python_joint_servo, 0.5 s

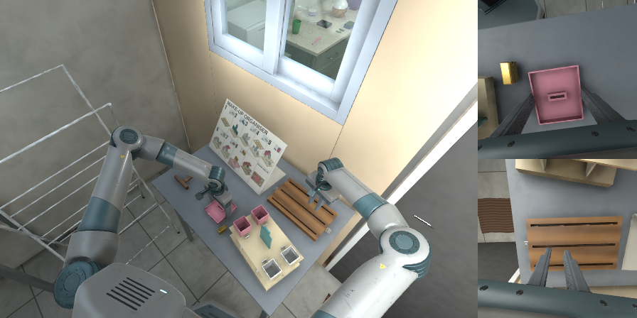R joints 104 32 -118 81 105 -72 75, 703 -238 119, 1 0 -100, 52 86 0, 27. L joints 100 29 -125 107 90 -59 55, 566 149 16, 0 0 -100, 36 93 0, 99. Torso joints 735. Base. Camera 111 -179 1088, 55 27 -79, 43 -90 -2
right.servo_j([1.811, 0.554, -2.056, 1.418, 1.830, -1.251, 1.315])
right.gripper.move(0.027)
left.servo_j([1.745, 0.501, -2.174, 1.865, 1.569, -1.027, 0.953])
left.gripper.move(0.099)
torso.move(0.735)
base.move(0.000, 0.000, 0.000)

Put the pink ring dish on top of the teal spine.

right.servo_j([1.813, 0.555, -2.055, 1.419, 1.830, -1.252, 1.315])
left.servo_j([1.909, 0.477, -2.100, 1.929, 1.740, -1.128, 0.935])
left.gripper.move(0.089)
torso.move(0.734)
